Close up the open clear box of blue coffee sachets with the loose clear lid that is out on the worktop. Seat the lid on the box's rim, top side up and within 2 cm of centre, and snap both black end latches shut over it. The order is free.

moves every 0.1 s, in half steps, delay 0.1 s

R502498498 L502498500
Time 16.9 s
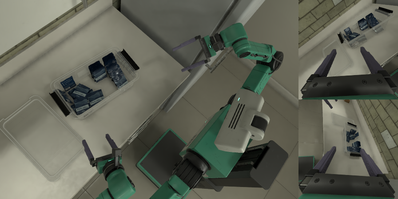C568 R558694369420556478451462579080e669700383 L481718290456553573590530533080e533746216

L496506502500496496500
L488518503498490492481
L473538511499482484500
L457560518499474478483
R502500500 L445578521497468474500
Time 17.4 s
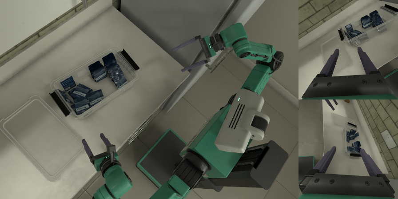C568 R558694369420556478451462579080e669700383 L473728293453560565587518547044e533745216

L439592523497464472500
L439600523497462474500
L443602523499466478500
L453596518499472484500
L463584514501476488497
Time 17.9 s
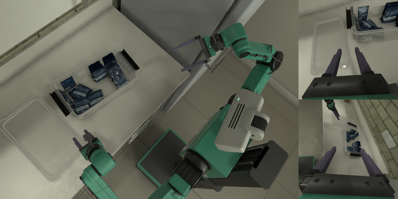C568 R558694369420556478451462579080e669700383 L459753299450571550573503568044e529738216

L476564509500484492497
L488540505500490496500
L496520502
L500506500
hold
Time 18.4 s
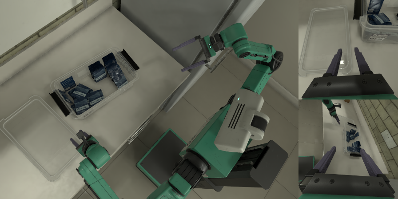C568 R558694369420556478451462579080e669700383 L455763301449573545567500575041e527735217

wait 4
L504496500
hold
hold
hold
L502506498
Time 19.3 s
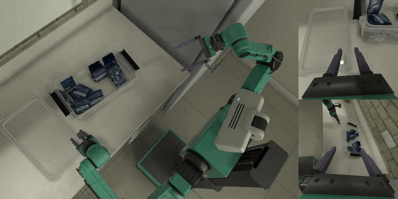C568 R558694369420556478451462579080e669700383 L456763301449573546567500575041e527735217

L502518498
L502530500
L502536500
L502530500
L504520498
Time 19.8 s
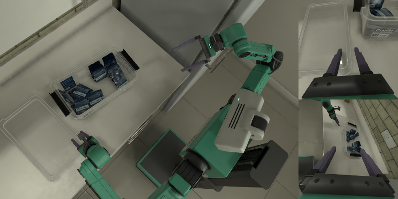C568 R558694369420556478451462579080e669700383 L456770301449573546567500574041e529738217

L502508498
hold
hold
hold
L502502500
L502506500
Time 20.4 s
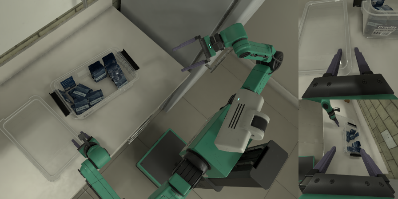C568 R558694369420556478451462579080e669700383 L456772301449573545567500574041e529739217

L502508498
L502508498
L502508500
L504510500500500498500
hold
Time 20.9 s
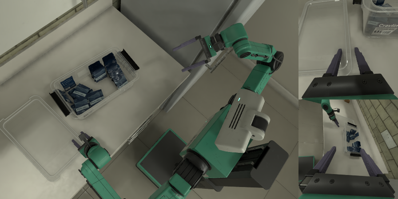C568 R558694368420556478451462579080e669700383 L456773301448572546567500575041e529740217

L502500500500500498500
hold
hold
L502500498
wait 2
L504500498498500498500
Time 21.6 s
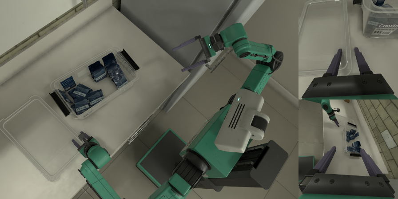C568 R558694369420556478451462579080e669700383 L455773301449573546567500575041e529740217

L504500498498500498460
L502500500
L498500502
hold
hold
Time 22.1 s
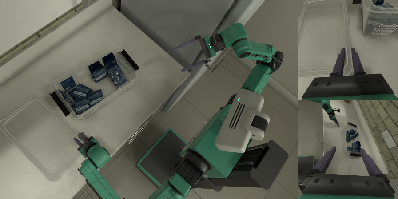C568 R558694369420556478451462579080e669700383 L455773301450574545567500575018e528739217

hold
hold
L502498494
L503498488500502500500
L503498482500504498500
L505498472500506498500
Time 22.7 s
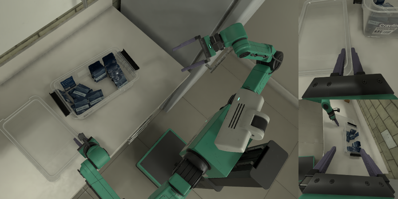C568 R558695369420556478451462579080e669700383 L455773300450574546568500574019e530740216

L508498462500508500500
L506498454500510500500
L507496446500512500500
L507496440500516500500
L507498434500516500500
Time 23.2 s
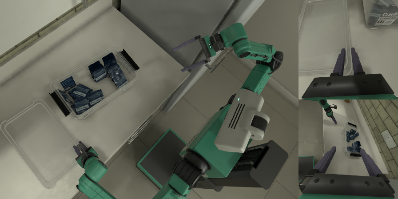C568 R558694369420556478451462579080e669700383 L457773288456574551575499566019e538746213

L507498432500516500500
L507498434500516500500
L505498438500516502500
L505500444498514502500
L504500452498510500500
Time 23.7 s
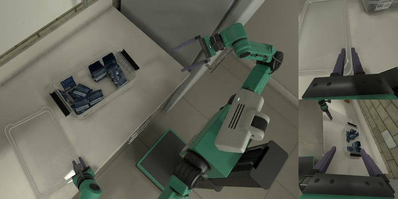C568 R558694369420556478451462579080e669700383 L458773271464573558585499553019e544750211

L504498462500508500500
L503498470500506500500
L503498478500504500500
L503498486500502500523
L502498494
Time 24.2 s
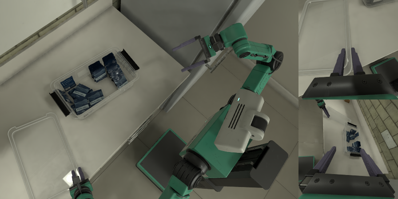C568 R558694369420556478451462579080e669700383 L458773263468573560588499547019e545750211

hold
hold
hold
L502492500
L502482500
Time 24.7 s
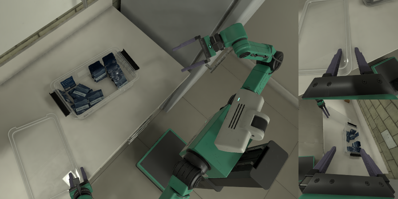C568 R558694369420556478451462579080e669700383 L458772262468573560588499547042e545749211

L500470506
L493462514
L485460531
L476462551
L465474570
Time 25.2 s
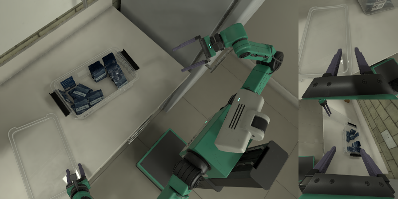C568 R558694368420556478451462579080e669700383 L455764269469574560588499547042e538744212

L458490580
L461508574
L469520561
L480524541
L489520524
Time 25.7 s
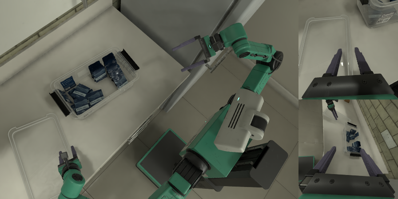C568 R558694369420556478451462579080e669700383 L446766286469574560588499547042e527733216

L496512510
hold
hold
hold
L502500500
L504504502
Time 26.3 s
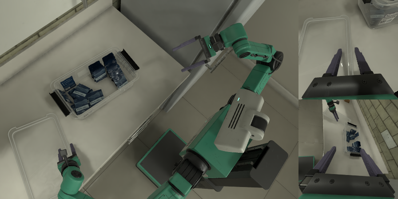C568 R558694369420556478451462579080e669700383 L445768288468573560588499548042e526732217

L504506502500502502500
L504508504
L504508502
L504508502500502500500
L504510500
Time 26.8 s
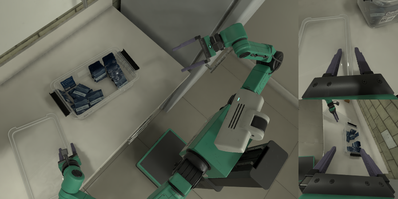C568 R558694369420556478451462579080e669700383 L445771288468573560589500547042e526733217

L502508500
L502508500
L502508500
L502508498
L504510498
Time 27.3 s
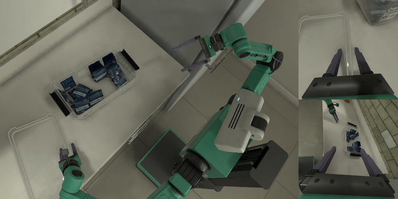C568 R558694369420556478451462579080e669700383 L445773289469573561589500546042e526734217

L502512498
L502500498
hold
hold
L502500498500500500500
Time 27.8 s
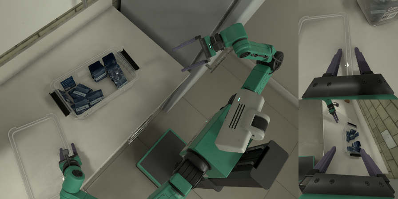C568 R558695369420556478451462579080e669700383 L445773289469573561589500546041e526734217

hold
hold
L504498498
L504498498498500498460
L502498502498500498460
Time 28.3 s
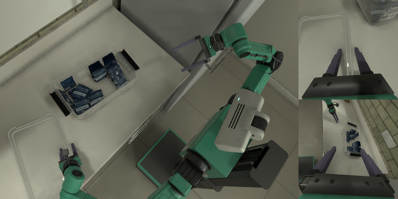C568 R558694369420556478451462579080e669700383 L445773289469573561589500546042e526734217

L502498504500500500460
hold
hold
L502498500500500500465
hold
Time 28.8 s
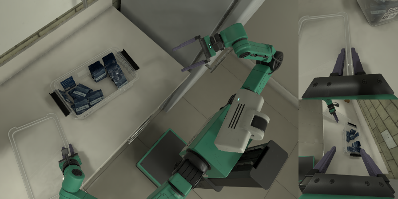C568 R558694369420556478451462579080e669700383 L445773289469573560589500546018e526734217

L502496498
L502492498498500502500
L500482498498500506500
L500474494498500508500
L498460490498500508500
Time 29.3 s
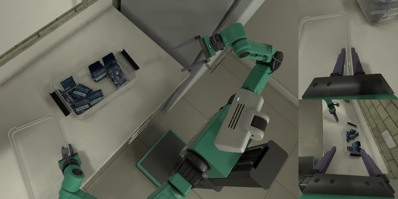C568 R558694369420556478451462579080e669700383 L444771289467573559589503546019e526733216

L499448488496500508500
L499434488496502508500
L503424488496506508500
L506420492498510506500
L512418497498516504500
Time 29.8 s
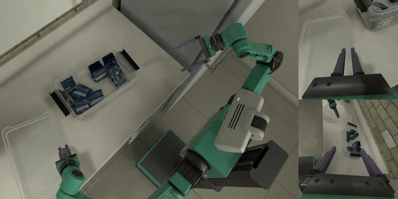C568 R558694369420556478451462579080e669700383 L444753286465573558590510542017e526727216

L520420507500520502500
L529428515500524502500
L539440528500530502500
L546450536500534502500
L550462546500536502500
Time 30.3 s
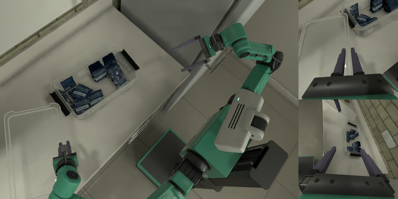C568 R558694368420556478451462579080e669700383 L451737290478573564597511522017e524714217

L554472553502538500500
L555480561502538500500
L555486565502538500500
L557492571500538500500
L557496575500538502500
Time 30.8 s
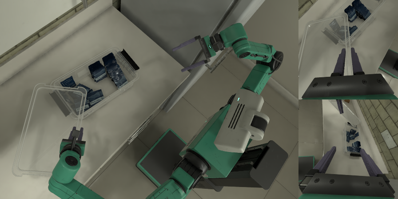C568 R558694369420556478451462579080e669700383 L465732305502573568599510487017e521701224

L554500577502536502500
L553504577502536500500
L549508576502538500500
L547510576502538500500
L543514574502536502500
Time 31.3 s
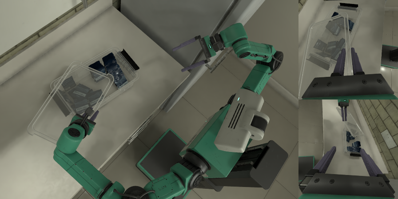C568 R558694369420556478451462579080e669700383 L478733326526573563588510453008e516694240

L539518572502534500500
L528514551502526500500
L513506523
hold
L502496494
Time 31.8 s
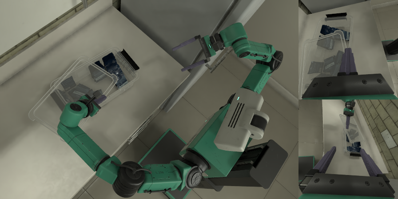C568 R558695369420556478451462579080e669700383 L485737340539573556575510435000e513694253

hold
hold
hold
L492498492498496498510
L481498479496492496532
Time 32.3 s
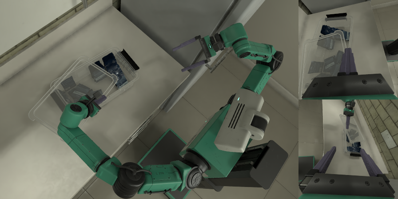C568 R558694369420556478451462579080e669700383 L485737339538573557576511435000e513694252

L468498466494486492500
L458498460492480492530
L462500464494482492500
L473500475496488494500
L487500487
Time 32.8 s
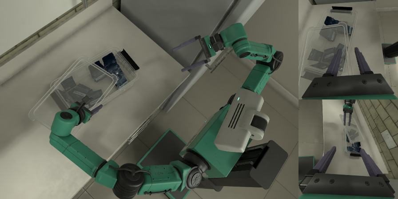C568 R558694369420556478451462579080e669700383 L476737331536573558584502446042e512696251

L498498496
hold
hold
hold
hold
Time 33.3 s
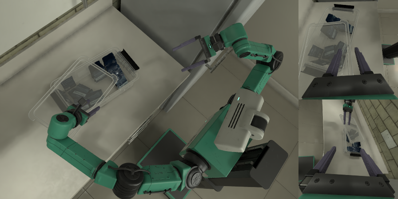C568 R558694369420556478451462579080e669700383 L474737330535573558585501447042e512696252

L502504500
L502508500
L504514498498498502500
L504518496
L504520496
L502520498
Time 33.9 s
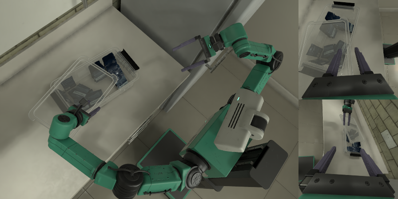C568 R558694369420556478451462579080e669700383 L475740330534574558585501448042e512697250

L502516500
L502512498
L504514498
L502516498498498502500
L502514498
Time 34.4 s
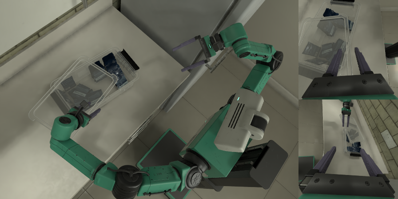C568 R558694369420556478451462579080e669700383 L475745330534574558585501448042e512698250

L502508498500500500460
L504504502502500500460
L504500504500500500460
L504500502500500500479
hold
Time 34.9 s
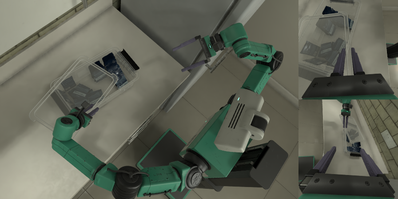C568 R558694369420556478451462579080e669700383 L475747331533574558586502448018e512698250

L502500498
hold
L502498498500500502500
L504496500502500504500
L506492502504502506500
L510488504504504506500
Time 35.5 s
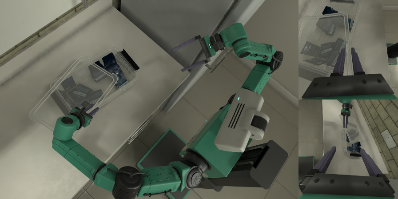C568 R558694369420556478451462579080e669700383 L475747331532574559586503448019e512698248

L514486511506508506500
L521488517506512506500
L527492523504516504500
L529494527502518500500
L531494529502518500500
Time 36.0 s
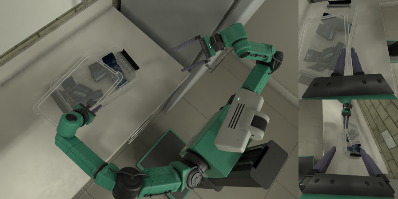C568 R558694369420556478451462579080e669700383 L480744335535574558579509440017e512697251

L533494532502518500500
L533494530502518500500
L531496527502518500500
L527496525502516500500
L523496521500512500500
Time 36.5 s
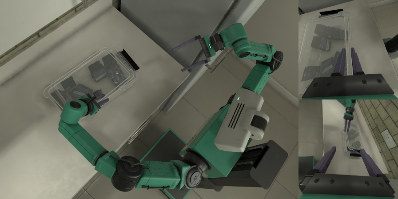C568 R558694369420556478451462579080e669700383 L488744343545573551568509427017e512697260

L517496515500508500500
L512498509502506500500
L506498502
hold
hold
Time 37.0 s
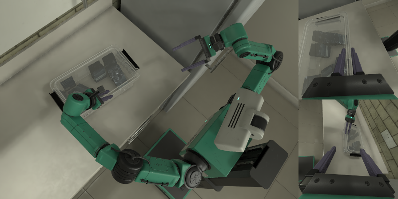C568 R558694369420556478451462579080e669700383 L491744346548573549564509423017e512697263

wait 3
R502500498 L502496498
R502506498e498508500 Le500508506
R502516498e498518500 L502496498e502516508
R502524498e498524500 Le502520506
R502530498e500530500 Le502522508
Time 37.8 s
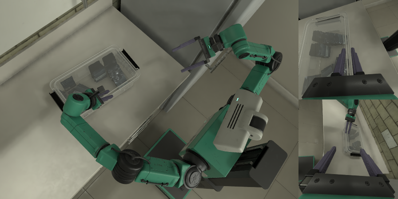C568 R558697369420556478451462579080e669703383 L491744346548573548564509423017e512700264

R502534498e500534500 Le502528508
R504534498e498536500 Le504530510
R502532498e498534500 Le504528510
R502528498e498530502 L502498498e503526512
R502522498e498524502 Le502520510
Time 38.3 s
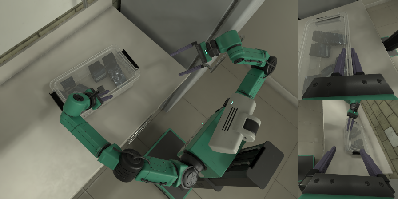C568 R558707369420556478451462579080e669713383 L491744346548573548564509423017e513707265

R502516498
L502498498
hold
hold
hold
